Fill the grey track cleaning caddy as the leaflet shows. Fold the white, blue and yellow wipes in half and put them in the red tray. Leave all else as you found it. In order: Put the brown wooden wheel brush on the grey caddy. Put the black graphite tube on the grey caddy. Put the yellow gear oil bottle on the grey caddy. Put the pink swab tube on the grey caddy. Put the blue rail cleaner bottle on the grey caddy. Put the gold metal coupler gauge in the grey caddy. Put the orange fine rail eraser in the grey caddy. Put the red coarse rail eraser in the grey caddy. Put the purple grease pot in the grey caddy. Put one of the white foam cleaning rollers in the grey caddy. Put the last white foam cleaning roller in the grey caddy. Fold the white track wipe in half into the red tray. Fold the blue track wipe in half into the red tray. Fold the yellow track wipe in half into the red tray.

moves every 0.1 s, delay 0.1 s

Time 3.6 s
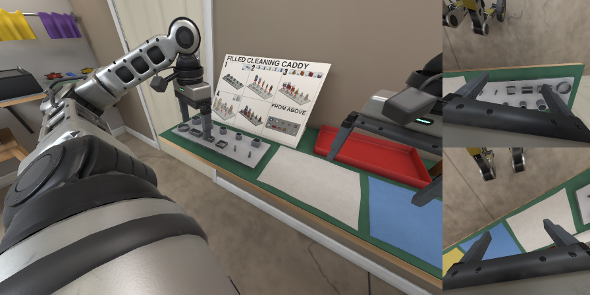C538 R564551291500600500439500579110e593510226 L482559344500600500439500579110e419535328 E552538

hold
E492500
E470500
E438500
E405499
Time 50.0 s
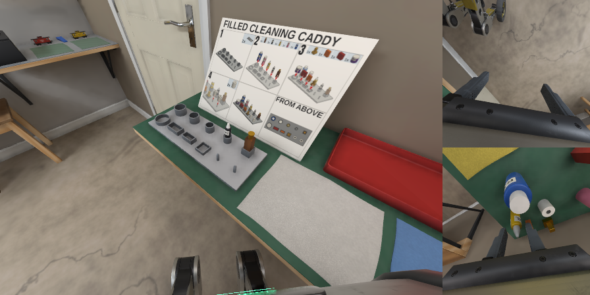C548 R703572215528594518445500583039e618535194 L391555277500600500400500492110e371531215 E495548

R500509500
hold
hold
R499499500500500500496
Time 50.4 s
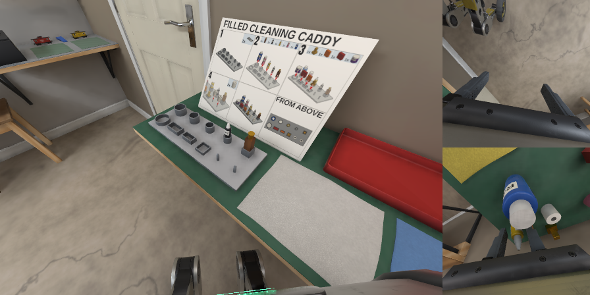C548 R704577215528594518445500583039e618537194 L391555277500600500400500492110e371531215 E495548

hold
R500500500500500500496
hold
R500500500500500500496
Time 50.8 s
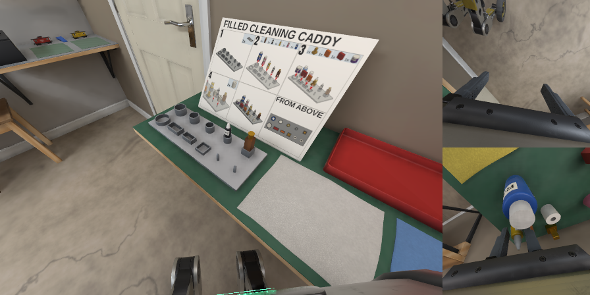C548 R703577215528594518445500583031e617537194 L391555277500600500400500492110e371531215 E495548

R500500500
R500500500500501500496
hold
R500500500500500500496
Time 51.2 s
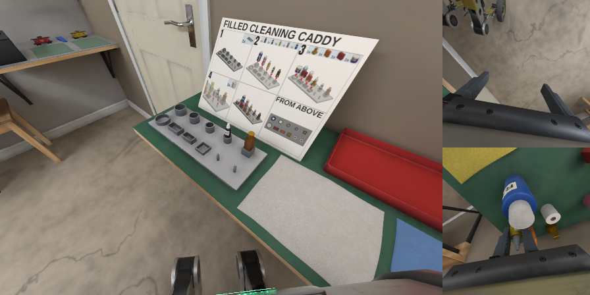C548 R703577215529594518445500584023e617537194 L391555277500600500400500492110e371531215 E495548

hold
R500500500500500500496
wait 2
R500490500
R500480500
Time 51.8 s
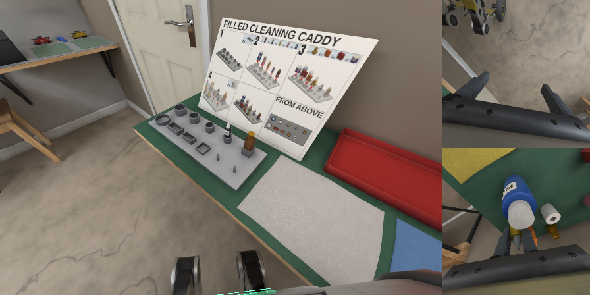C548 R703577215529594518445500584022e617537194 L391555277500600500400500492110e371531215 E495548

R500471500
R500466500
R499459501
R497456504
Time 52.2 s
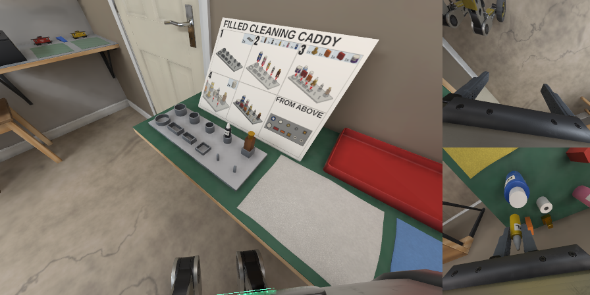C548 R703563215528594518445500584022e619529195 L391555277500600500400500492110e371531215 E495548

R486464514500499500500
R473477525
R465488531501498500500
R462496534501498500500
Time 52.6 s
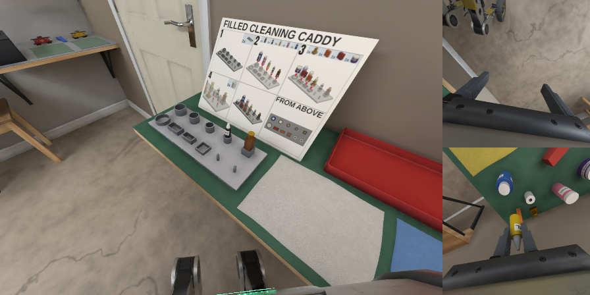C548 R697551221529594518445501583022e617526193 L391555277500600500400500492110e371531215 E495548

R461500536
R461501536500498501500
R461501536
R460501536501498501500
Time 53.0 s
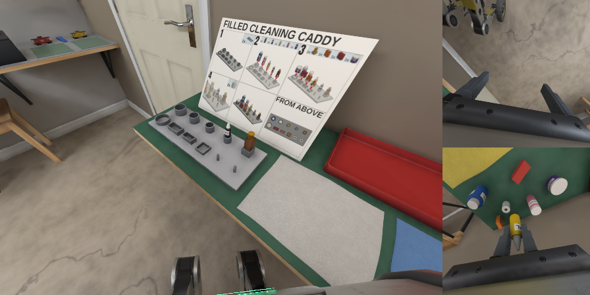C548 R681549235529594519443501582022e613530187 L391555277500600500400500492110e371531215 E495548

R460500537501498501500
R461500537500498501500
R461500538500495500500
R462500538500492500500
